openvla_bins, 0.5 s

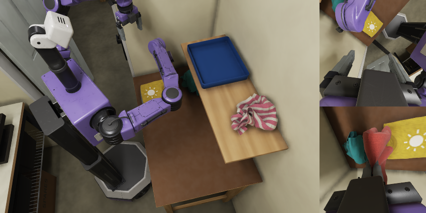R 63 -227 1298, 38 43 82, -90 37 22, 8. L -139 -366 1052, 9 53 85, -74 60 -30, 94. Base. Camera 1223, -8 -52 -85

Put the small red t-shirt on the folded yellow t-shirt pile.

109 142 144 132 145 117 14 128 128 128 128 128 128 255 128 128 128
